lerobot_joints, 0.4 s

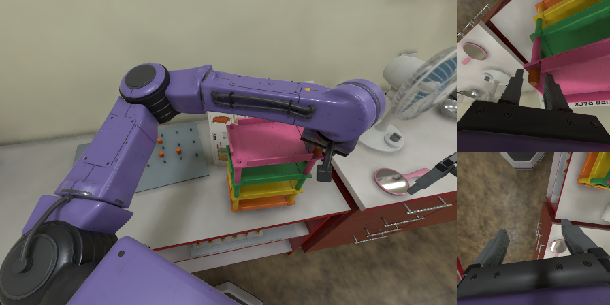R joints 154 56 50 117 89 112 -133, 400 -234 372, 0 0 -100, 56 83 0, 94. L joints 103 19 94 102 -68 -110 115, 505 -23 316, 47 -3 -88, 6 100 0, 38. Torso joints 831. Base. Head 27 51. Camera 118 34 692, 56 28 -78, 45 -89 0
{"right_j1.pos": 154.1, "right_j2.pos": 55.8, "right_j3.pos": 50.5, "right_j4.pos": 117.0, "right_j5.pos": 89.3, "right_j6.pos": 112.2, "right_j7.pos": -132.7, "right_grip.pos": 100, "left_j1.pos": 103.2, "left_j2.pos": 18.7, "left_j3.pos": 93.7, "left_j4.pos": 102.0, "left_j5.pos": -68.1, "left_j6.pos": -110.0, "left_j7.pos": 114.8, "left_grip.pos": 41, "t1.pos": 831.5, "forward.pos": 0.0, "left.pos": 0.0, "turn_left.pos": 0.0, "pan.pos": 26.6, "tilt.pos": 51.1}

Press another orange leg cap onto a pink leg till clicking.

{"right_j1.pos": 154.1, "right_j2.pos": 55.8, "right_j3.pos": 50.5, "right_j4.pos": 117.1, "right_j5.pos": 89.3, "right_j6.pos": 112.2, "right_j7.pos": -132.7, "right_grip.pos": 100, "left_j1.pos": 105.3, "left_j2.pos": 18.3, "left_j3.pos": 94.3, "left_j4.pos": 100.7, "left_j5.pos": -65.4, "left_j6.pos": -110.9, "left_j7.pos": 114.3, "left_grip.pos": 41, "t1.pos": 831.5, "forward.pos": 0.0, "left.pos": 0.0, "turn_left.pos": 0.0, "pan.pos": 26.6, "tilt.pos": 51.1}
